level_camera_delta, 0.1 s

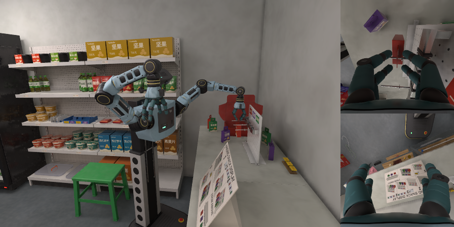R -79 239 918, 0 100 0, 54 0 84, 112, tips 19 -66 131, 19 66 131, -19 66 131, -19 -66 131. L 537 461 1566, -2 100 0, 99 2 -16, 20, tips 19 18 131, 19 -18 131, -19 -18 131, -19 18 131. Base. Camera 701, -1 25 97, 100 4 0

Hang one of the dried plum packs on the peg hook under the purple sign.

R500500500500500500500i500500500m500500500 L479466512500511500501t500500500i500499500m500500500r500500500 B500500500
